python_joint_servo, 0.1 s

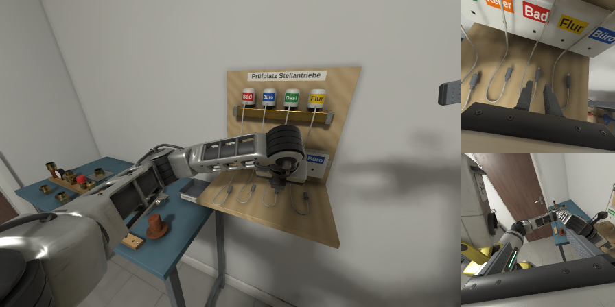R joints 75 31 -20 107 -49 83 -8, 310 -65 343, -28 93 -25, 96 25 -13, 110. L joints 81 33 -69 111 -131 103 79, 516 136 74, 60 14 -79, 22 -98 0, 23. Torso joints 434. Base. Camera 118 50 341, 77 49 -41, 54 -84 0
right.servo_j([1.305, 0.544, -0.341, 1.861, -0.860, 1.447, -0.143])
right.gripper.move(0.110)
left.servo_j([1.412, 0.584, -1.209, 1.944, -2.284, 1.796, 1.371])
left.gripper.move(0.023)
torso.move(0.434)
base.move(0.000, 0.000, 0.000)

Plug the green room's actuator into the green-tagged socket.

left.servo_j([1.388, 0.584, -1.229, 1.900, -2.319, 1.749, 1.355])
